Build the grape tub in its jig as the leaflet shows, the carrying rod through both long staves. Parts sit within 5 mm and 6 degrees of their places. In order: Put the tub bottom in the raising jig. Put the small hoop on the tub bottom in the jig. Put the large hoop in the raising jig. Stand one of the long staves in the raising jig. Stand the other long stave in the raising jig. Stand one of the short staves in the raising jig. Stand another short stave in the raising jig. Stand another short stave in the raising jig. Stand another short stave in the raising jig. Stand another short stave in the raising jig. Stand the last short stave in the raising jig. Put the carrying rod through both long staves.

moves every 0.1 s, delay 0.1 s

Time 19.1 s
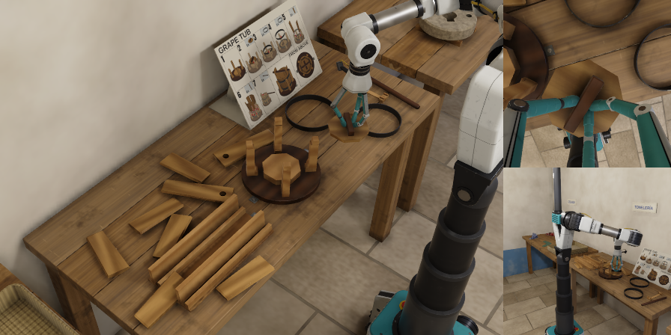C544 R574818625500600500599500515009t500481698i505505696m496505696e652726659

R437478475500471500500i489474490m510474490
R428489471500471500500
R423495469501471500500i490474490m509474490
R423498468501471501500
R425501468500472501500
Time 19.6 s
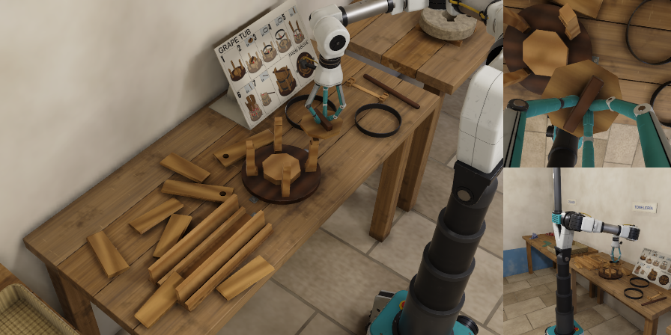C544 R544811614501600500582499557009t500480698i505505696m495505696e623725650

R434509472500476501500
R448520478500481501500
R466535486500487501500
R483548493
R494552497
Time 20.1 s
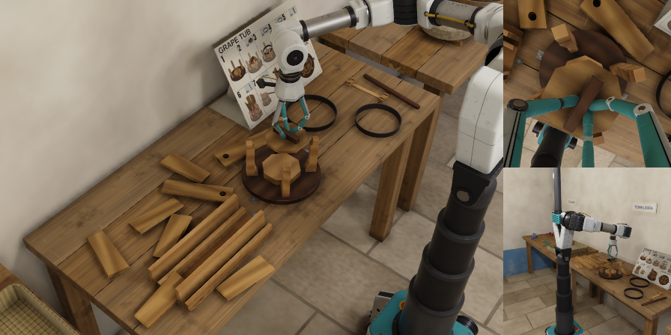C544 R524821606501600500565499576009t500480698i505505696m495505696e605730636

R499550498
R500541499
R500529498
R501518498501500501500
hold
